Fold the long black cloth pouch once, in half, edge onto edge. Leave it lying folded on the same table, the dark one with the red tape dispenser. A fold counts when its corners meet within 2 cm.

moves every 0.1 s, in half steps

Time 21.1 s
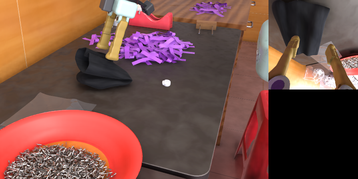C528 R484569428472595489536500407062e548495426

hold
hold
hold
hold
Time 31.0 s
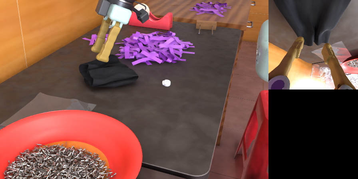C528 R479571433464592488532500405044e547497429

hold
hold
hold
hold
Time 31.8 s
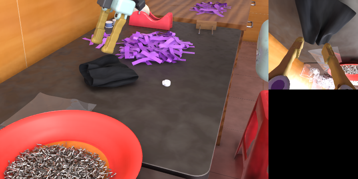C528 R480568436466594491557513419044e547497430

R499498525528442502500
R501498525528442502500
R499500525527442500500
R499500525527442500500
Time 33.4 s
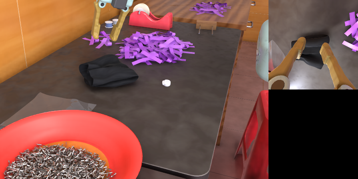C528 R480568452473596503589523540036e544506434

R554540477485486486500
R561552475488486483500
R554554479492488481500
R535548485496494487500
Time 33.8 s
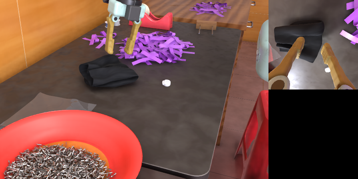C528 R491578447484599493587517546042e546502435

R513540496500498492500
R502536499503500495500
R500536500
R500534500501500498500
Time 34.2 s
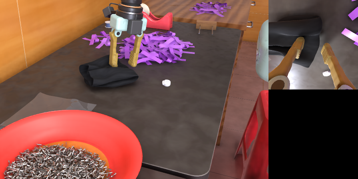C528 R493586446488599494587513547042e544507435

R501532502
R501520502
hold
hold
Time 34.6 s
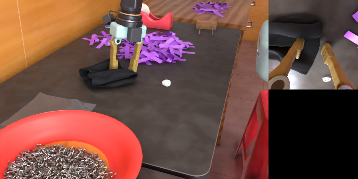C528 R493590446489599494587512547041e543510435

hold
R512502507500500500474
R525504513
R526504515
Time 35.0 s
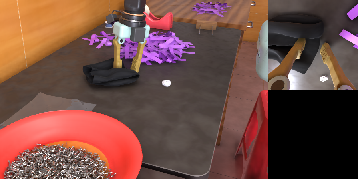C528 R496590448489599494587512547028e544508436

R520502511
hold
R502500501
hold
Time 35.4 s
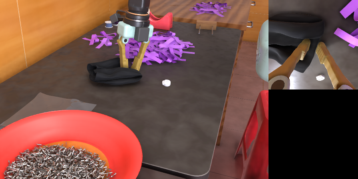C528 R498591449489599494587512547016e545506437

hold
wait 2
R505502503500500500492
R510502505500500500492
R507502504500500500492
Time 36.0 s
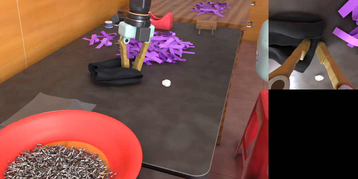C528 R499591449489599494587513547016e546505437

hold
R502502499499500498494
R500502500499500498494
R501504502499500498494
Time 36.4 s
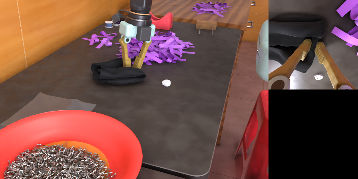C528 R499590449489599494587513547011e546505437

hold
hold
hold
hold
R502504499
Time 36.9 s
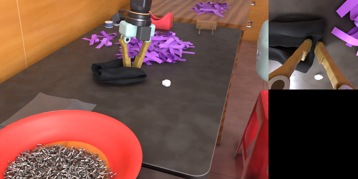C528 R499590450489599494587513547009e546505437

R502504499502500499508
hold
R500502500
R500500500
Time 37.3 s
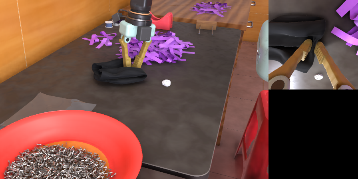C528 R499590449489599495587512547013e546505437

hold
R500492500
R500484500
R500472500
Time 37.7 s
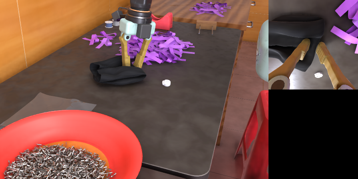C528 R499588449489599495587512547017e546503437

R498462501
R493452498498502501500
R481446493499506502500
R459448487497514505500
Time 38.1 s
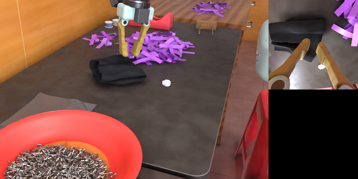C528 R496577449487599495589514544017e548499436

R445456483498520507500
R461476489498516507500
hold
R498500501
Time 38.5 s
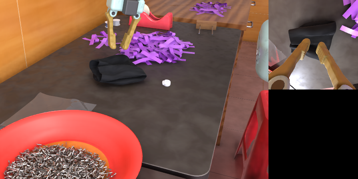C528 R490573447484598495592517536017e546501434

hold
hold
R493500490492534500539
R485500477484568501500
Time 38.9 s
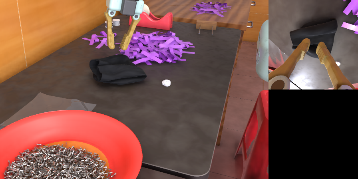C528 R489573445482598493596519519017e546502434

R481500472480582502500
R481500472480582502500
R481500472477582501500
R482500474475580499500
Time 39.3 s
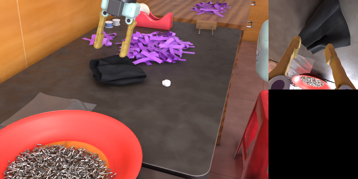C528 R485573439477597490589517458056e546501432

R480502475475580499500
R479504473474580497500
R479512473474574497500
R480524475476562497500
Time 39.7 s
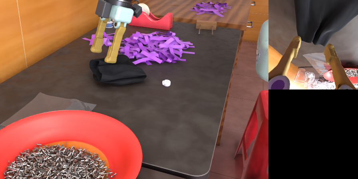C528 R480575434472595487553504415056e544503430

R487542485485538498500
R494556494
R498552499
R498542501
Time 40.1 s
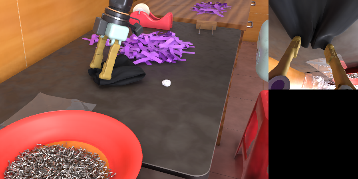C528 R479585432471595486543500410056e542510430

R500534500
R500532500
R500520500
hold
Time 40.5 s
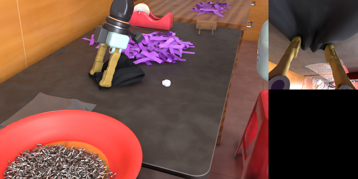C528 R479590432470594486543501410056e541513430

hold
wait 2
R500510500499500498490
R500510500499500498490
R500510500499500498490
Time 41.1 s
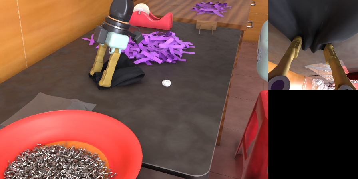C528 R478590432470594487543501410047e541514430

R500510500498500499490
R502510499498500499490
R502510499499500498490
R502510499499500498490
